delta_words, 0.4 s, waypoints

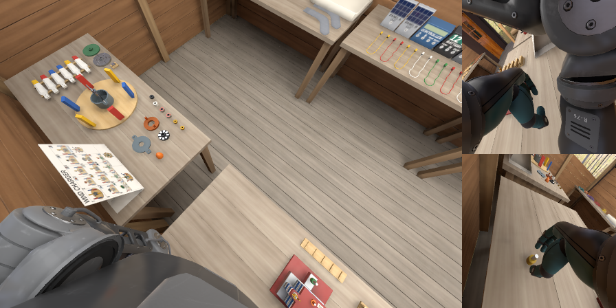R -72 937 -448, -1 100 0, -27 0 96, 41, tips 15 19 124, 24 75 125, 6 75 125, -10 40 66. L 37 850 -446, 0 100 0, -89 -1 46, 18, tips 17 -24 107, 17 -70 108, 6 -43 74, -10 -40 66. Base. Camera 996, 0 94 33, 100 0 0

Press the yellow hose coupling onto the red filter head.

R right 2 down 30 away 11 tipaway 0 open 1t500500500i500500500m500500500r500500500 L right 0 close 1t501500501m500500499r500500500 B500500500
